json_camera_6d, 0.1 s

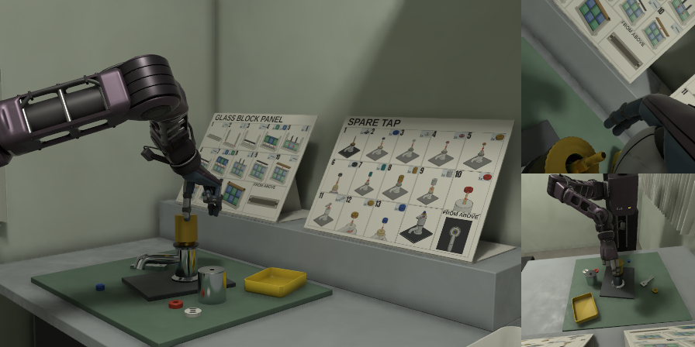R -131 87 1309, -1 99 11, 64 -8 76, 69, tips 10 -2 104, 20 80 106, 5 80 105, -8 34 55, -18 32 50. Camera 1202, 1 -99 -11
{"arm": {"position": [-0.131, 0.087, 1.309], "rotation": [-0.768, -0.078, 0.635, 0.640, -0.083, 0.764], "gripper": 0.069, "thumb": [0.010, -0.002, 0.104], "index": [0.020, 0.080, 0.106], "middle": [0.005, 0.080, 0.105], "ring": [-0.008, 0.034, 0.055], "little": [-0.018, 0.032, 0.050]}}

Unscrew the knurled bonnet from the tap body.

{"arm": {"position": [-0.130, 0.087, 1.310], "rotation": [-0.768, -0.078, 0.636, 0.641, -0.083, 0.763], "gripper": 0.066, "thumb": [0.013, 0.002, 0.104], "index": [0.020, 0.080, 0.106], "middle": [0.005, 0.080, 0.105], "ring": [-0.008, 0.034, 0.055], "little": [-0.018, 0.032, 0.050]}}
